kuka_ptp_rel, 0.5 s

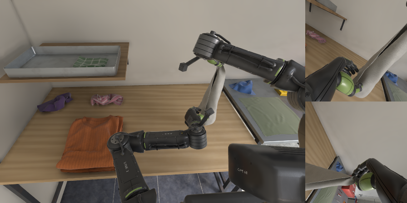R joints 143 -2 -117 61 84 -96 34, 548 -91 461, 11 -71 -70, 99 -1 17, 0, tips 16 48 121, 23 57 126, 4 54 124, -12 50 122, -27 52 109. L joints 77 23 -76 124 15 -88 149, 498 -54 227, 51 -75 -42, -83 -56 0, 34, tips 15 -24 124, 21 -72 125, 4 -73 125, -13 -72 122, -28 -74 109. Torso joints 334. Base. Camera -46 231 777, 76 -6 -65, -6 -100 1

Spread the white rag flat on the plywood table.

L: PTP_REL {A1 -0.30, A2 -0.12, A3 -0.23, A4 -0.08, A5 -0.44, A6 0.06, A7 0.10}
L: GRIP(19.1)
L: SET_thumb({thumb_x 0.5, thumb_y -11.2, thumb_z -2.3})
L: SET_index({index_x 0.0, index_y 6.8, index_z -1.3})
L: SET_middle({middle_x 0.1, middle_y 3.8, middle_z -1.3})
L: SET_ring({ring_x 0.0, ring_y 6.7, ring_z 0.0})
L: SET_little({little_x -0.1, little_y 6.7, little_z 0.0})
